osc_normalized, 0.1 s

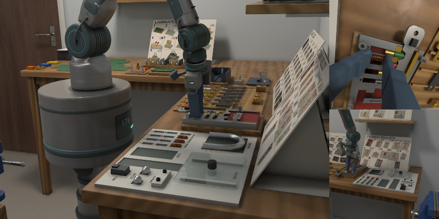R 446 -39 52, 0 19 -98, -1 98 19, 26. Base. Camera 748 -1232 423, -32 90 -29, 95 32 -3

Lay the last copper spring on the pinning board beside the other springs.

[-0.003, 0.000, 0.045, 0.000, 0.000, 0.000, 0.54, 0.000, 0.000, 0.000]
